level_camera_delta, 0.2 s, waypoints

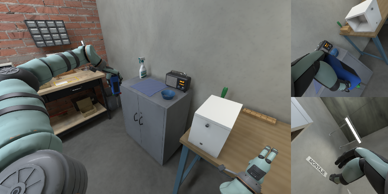R 438 411 253, 84 -3 54, 3 -99 -11, 26, tips 12 20 105, 20 58 106, 5 58 105. L -182 273 594, 0 100 0, -89 0 -46, 37, tips 12 -12 104, 18 -61 106, 4 -62 106. Base. Head 38 29. Camera 593, -2 52 85, 100 3 0

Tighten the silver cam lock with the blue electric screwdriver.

R500500501500500500501t500500500i500500500m500500500 L500499501500500500485t500483497i499515496m500510497 B501468547 E499500
